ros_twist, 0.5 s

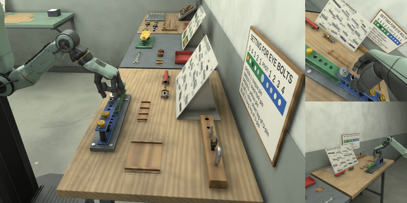R 474 24 136, 3 -1 -100, 100 2 3, 31, tips 19 31 149, 31 81 150, 8 81 150, -13 49 80. Base. Camera 750 -856 626, -10 86 -50, 99 11 -1

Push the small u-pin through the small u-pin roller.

twist: {linear: {x: 0.000, y: 0.000, z: 0.019}, angular: {x: 0.00, y: 0.00, z: 0.00}}
gripper: {position: 0.032}
thumb: {thumb_x: -0.001, thumb_y: -0.003, thumb_z: 0.000}
index: {index_x: 0.000, index_y: 0.004, index_z: 0.000}
middle: {middle_x: 0.000, middle_y: 0.000, middle_z: 0.000}
ring: {ring_x: 0.000, ring_y: 0.000, ring_z: 0.000}
cmd_vel: {linear: {x: 0.000, y: 0.000}, angular: {z: 0.000}}
